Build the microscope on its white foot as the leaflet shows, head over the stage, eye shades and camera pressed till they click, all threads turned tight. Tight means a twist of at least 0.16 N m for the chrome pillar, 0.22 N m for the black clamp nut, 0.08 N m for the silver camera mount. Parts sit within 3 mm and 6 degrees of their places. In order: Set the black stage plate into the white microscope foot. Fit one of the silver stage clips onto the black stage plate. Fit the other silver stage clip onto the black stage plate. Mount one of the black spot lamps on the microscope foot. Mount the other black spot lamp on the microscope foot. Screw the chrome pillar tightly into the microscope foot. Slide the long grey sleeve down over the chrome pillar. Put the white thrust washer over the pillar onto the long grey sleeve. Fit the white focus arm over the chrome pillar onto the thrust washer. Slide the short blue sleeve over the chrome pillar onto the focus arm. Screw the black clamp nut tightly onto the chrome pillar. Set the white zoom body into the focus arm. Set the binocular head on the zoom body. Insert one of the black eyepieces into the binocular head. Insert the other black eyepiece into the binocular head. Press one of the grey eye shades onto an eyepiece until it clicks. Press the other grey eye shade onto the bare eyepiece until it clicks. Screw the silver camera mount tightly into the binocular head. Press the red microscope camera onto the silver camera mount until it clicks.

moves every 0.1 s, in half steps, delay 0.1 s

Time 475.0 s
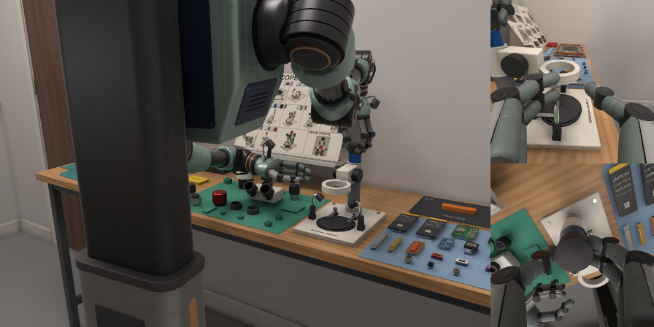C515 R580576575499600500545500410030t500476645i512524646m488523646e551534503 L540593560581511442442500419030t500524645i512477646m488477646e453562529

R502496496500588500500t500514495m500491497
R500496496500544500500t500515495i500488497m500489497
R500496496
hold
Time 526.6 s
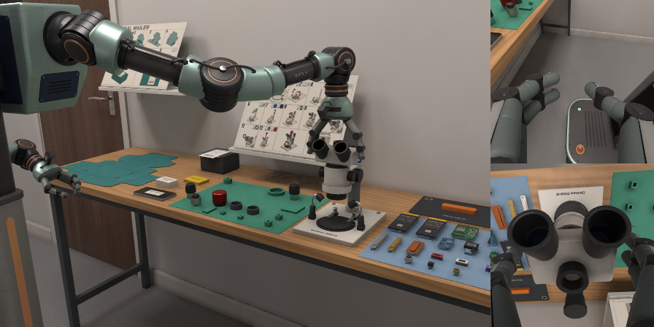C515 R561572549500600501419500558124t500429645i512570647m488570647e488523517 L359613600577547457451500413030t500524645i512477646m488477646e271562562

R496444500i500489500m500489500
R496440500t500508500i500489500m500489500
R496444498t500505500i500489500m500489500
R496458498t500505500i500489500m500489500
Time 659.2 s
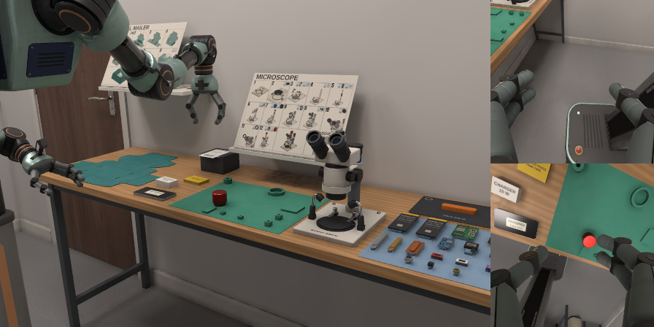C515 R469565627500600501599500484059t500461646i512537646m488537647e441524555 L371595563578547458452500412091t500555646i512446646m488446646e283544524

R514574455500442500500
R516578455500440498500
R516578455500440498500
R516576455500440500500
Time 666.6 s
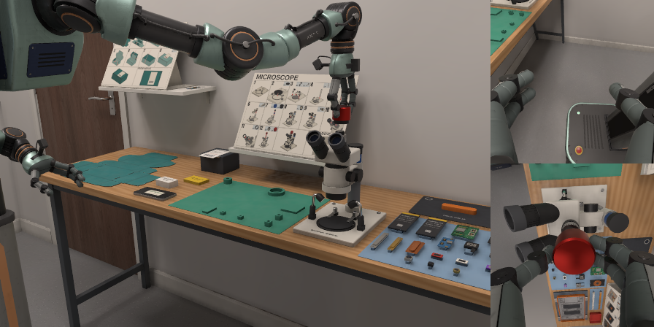C515 R565547553501600502558498581038t500473645i512528646m488528646e498506512 L372595562578547458452500412091t500555646i512446646m488446646e283544524

hold
R496496500500500498500
hold
hold
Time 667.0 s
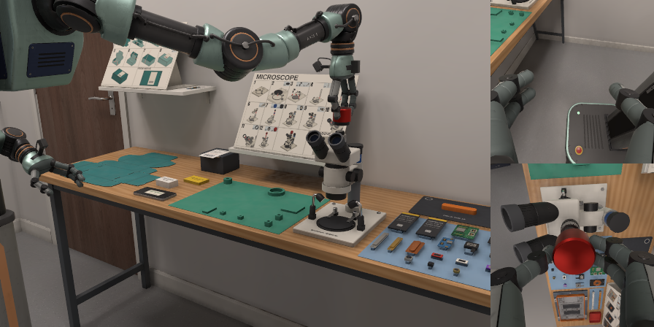C515 R565547554502600502558497581038t500473645i512528646m488528646e498507512 L371595562578547458452500412091t500555646i512446646m488446646e283544524

hold
hold
R494496499
hold
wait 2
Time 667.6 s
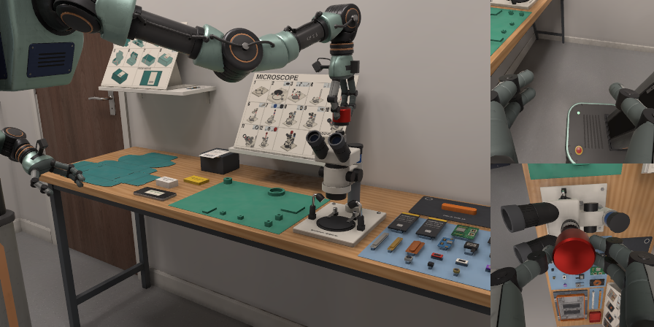C515 R565547554502600502558497581038t500473645i512528646m488528646e498507512 L371595562578547458452500412091t500555646i512446646m488446646e283544524

R492506499
R490516499
R490518497
R494514497
R496510498
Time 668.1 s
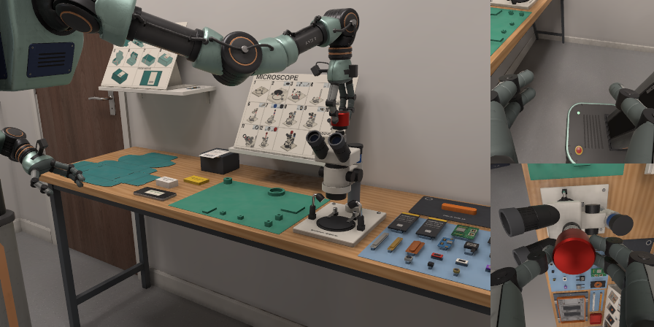C515 R564550554502600502558497581038t500473645i512528646m488528646e497509510 L371595562578547458452500412091t500555646i512446646m488446646e283544524

R496510500
R496506500
hold
hold
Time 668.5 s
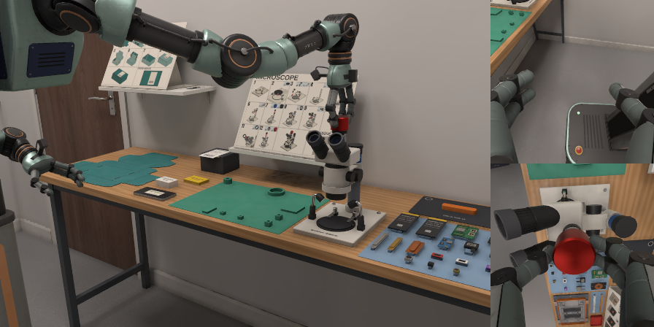C515 R564553553502600502558497581038t500473645i512528646m488528646e497510510 L371595562578547458452500412091t500555646i512446646m488446646e283544524

hold
R496504498
R496510498
R496514500t500535484i500470488m500469488
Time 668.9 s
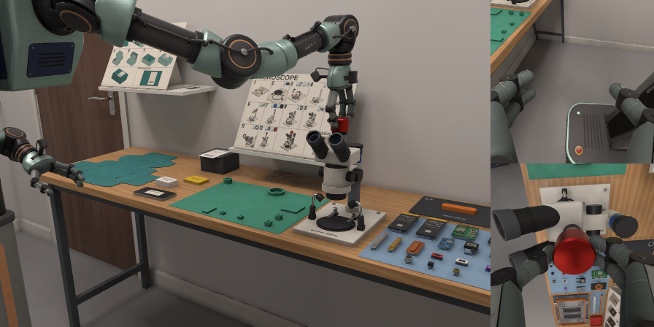C515 R564553553502600503558497581038t500473645i512528646m488528646e497510510 L371595562578547458452500412091t500555646i512446646m488446646e283544524

R496522500
R498528500
R498534500
R498534500t500536483i500471490m500470490
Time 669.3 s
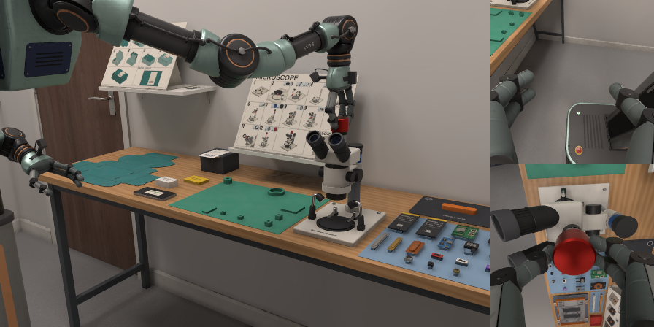C515 R564554553503600503558496581038t500473644i512527646m488528646e497510510 L371595562578547458452500412091t500555646i512446646m488446646e283544524

hold
R498532500
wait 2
R498522500
R500514502
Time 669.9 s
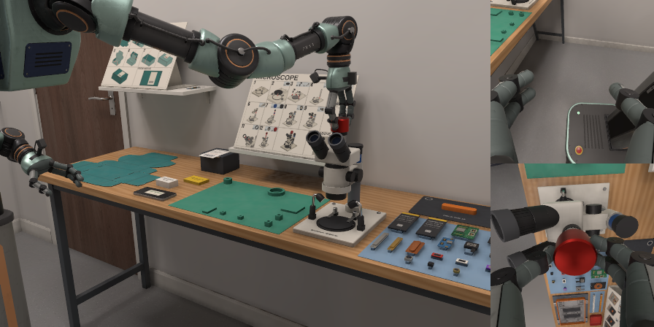C515 R564554553503600503558495581038t500474644i512528646m488529646e497511510 L371595562578547458452500412091t500555646i512446646m488446646e283544524

R500504502498498502500
R498496502
R498490502
R498486500
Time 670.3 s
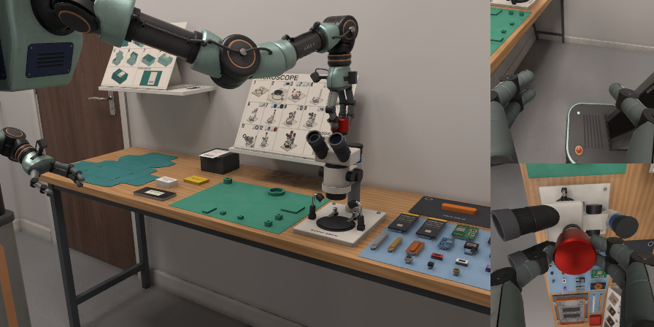C515 R564554553502600502558497582038t500473644i512528646m488529646e497511510 L371595562578547458452500412091t500555646i512446646m488446646e283545524

R498486500
hold
hold
hold
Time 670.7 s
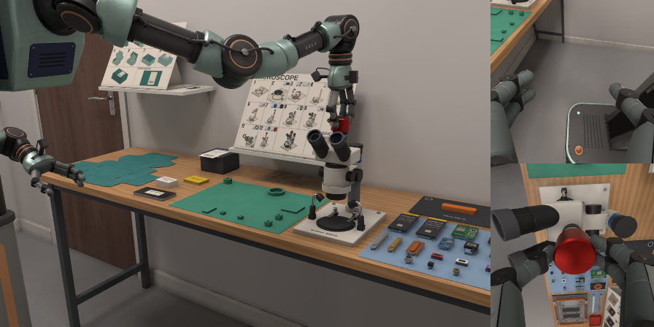C515 R564553554502600502558497582038t500473644i512528646m488529647e497510510 L372595562578547458452500412091t500555646i512446646m488446646e283544524

hold
R496496500
R496500500
R494500499
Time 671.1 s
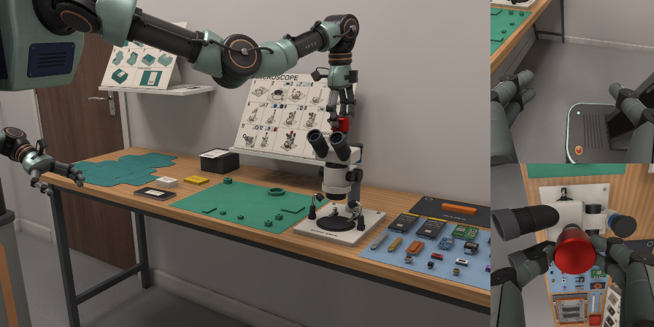C515 R564553554502600502558497582038t500473644i512528646m488529647e497510510 L372595562578547458452500412091t500555646i512446646m488446646e283544524

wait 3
Rt500519494i500484496m500484496
Rt500501500i500499500m500499500
Rt500499500i500501500m500501500
Rt500498500i500503500m500503500
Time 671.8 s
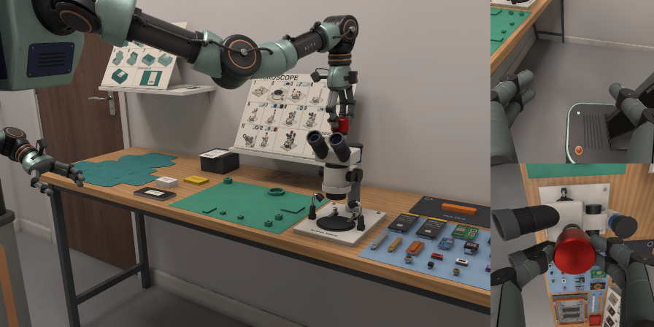C515 R564553554502600502558497582041t500472645i512529647m488530647e497510510 L372595562578547458452500412091t500555646i512446646m488446646e283544524

Rt500497500i500504500m500504500
Rt500494500i500506500m500506500
R498498498t500493500
Ri500503500m500503500
hold
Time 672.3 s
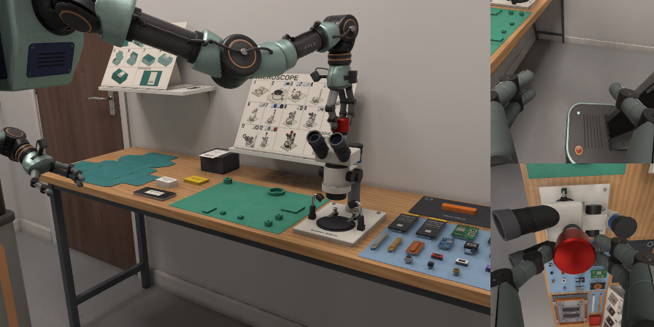C515 R564553554502600502558497582052t500466645i512535647m488535647e497510510 L371595562578547458452500412091t500555646i512446646m488446646e283544524

Rt500499501
hold
hold
R498478496500500502500
R501456488498500502500
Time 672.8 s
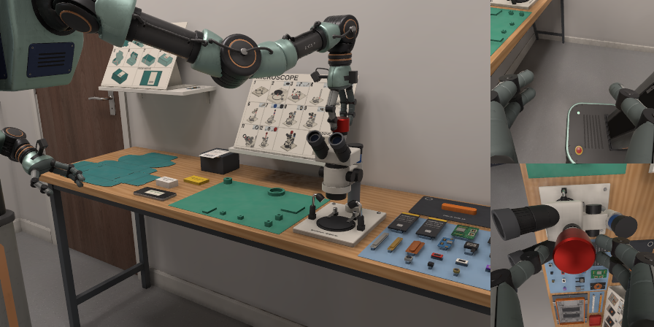C515 R564553554502600502558497582056t500463646i512536647m488536647e497510510 L371595562578547458452500412091t500555646i512446646m488446646e283544524

R515444465498500502500
R527448444498500502500
R535448427
R533454427
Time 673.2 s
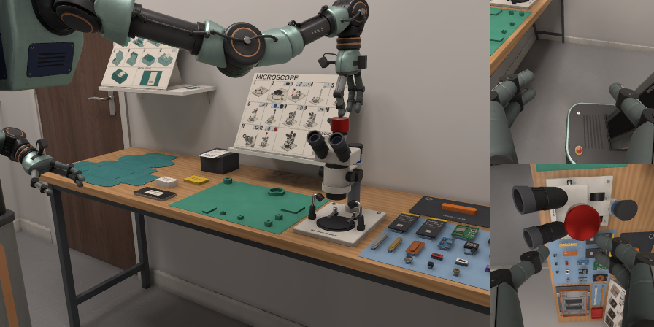C515 R568543545500600501558499582056t500463646i512536647m488536647e499504509 L371595563578547458452500412091t500555646i512446646m488446646e283544524

R528462440
R518472458498500502500
R508484479
hold
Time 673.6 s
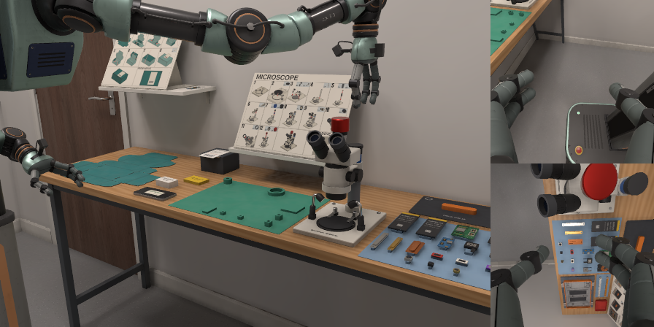C515 R574536534499600500558500582056t500463646i512536647m488536647e502497505 L372595562578547458452500412091t500555646i512446646m488446646e283544524

hold
hold
hold
hold
